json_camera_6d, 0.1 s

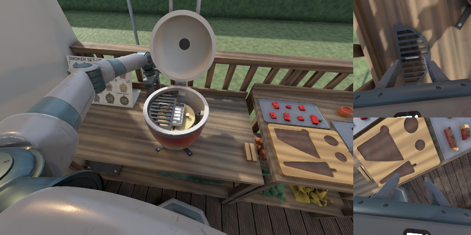R 658 136 481, 0 62 79, 72 55 -43, 73. L -122 -151 950, 20 64 74, -26 76 -59, 70. Base. Head 20 52. Camera 721, 0 -61 -79
{"right": {"position": [0.658, 0.136, 0.481], "rotation": [0.698, -0.565, 0.440, 0.716, 0.550, -0.430], "gripper": 0.073}, "left": {"position": [-0.122, -0.151, 0.950], "rotation": [0.943, 0.076, -0.323, -0.264, 0.762, -0.592], "gripper": 0.070}, "base": [0.000, 0.000, 0.000], "head": [0.347, 0.907]}

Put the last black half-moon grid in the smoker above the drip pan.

{"right": {"position": [0.658, 0.136, 0.481], "rotation": [0.698, -0.565, 0.440, 0.716, 0.550, -0.430], "gripper": 0.073}, "left": {"position": [-0.120, -0.149, 0.953], "rotation": [0.944, 0.076, -0.323, -0.264, 0.762, -0.592], "gripper": 0.070}, "base": [0.000, 0.000, 0.000], "head": [0.345, 0.907]}
